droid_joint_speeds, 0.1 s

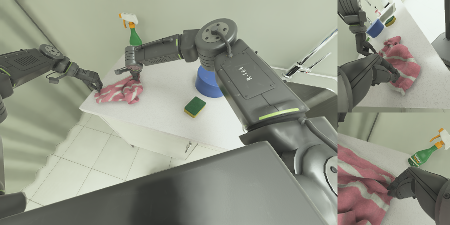R joints 97 6 -117 70 68 -51 73, 641 30 944, 0 0 -100, 99 12 0, 0, tips 12 31 106, 19 40 105, 5 41 106, -8 35 48, -18 34 43. L joints 96 29 -127 46 158 -74 -101, 606 225 944, -1 1 -100, 15 99 0, 0, tips 12 -40 104, 20 -42 105, 3 -37 104, -8 -35 48, -18 -34 44. Torso joints 735. Camera 122 -17 1390, 50 -14 -86, -26 -97 0

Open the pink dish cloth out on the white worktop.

[-0.01, -0.01, 0.00, -0.02, 0.01, 0.00, -0.02, 1.00, 0.000, 0.000, 0.000, 0.000, 0.000, 0.000, 0.000, 0.000, 0.000, 0.000, 0.000, 0.000, 0.000, 0.000, 0.000, -0.02, 0.02, 0.07, 0.00, -0.06, 0.02, 0.06, 1.00, 0.000, 0.000, 0.000, 0.000, 0.000, 0.000, 0.000, 0.000, 0.000, -0.010, -0.007, -0.006, 0.000, 0.000, 0.000, 0.000]
